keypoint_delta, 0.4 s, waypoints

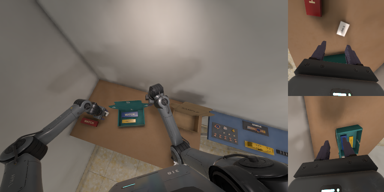R 43 733 235, -14 99 -2, 6 -1 -100, 42. L -348 859 155, 1 100 0, 30 0 95, 62. Base. Camera 968, 0 93 36, 100 0 0

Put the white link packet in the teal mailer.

R500500500 L471536532509499498487499507
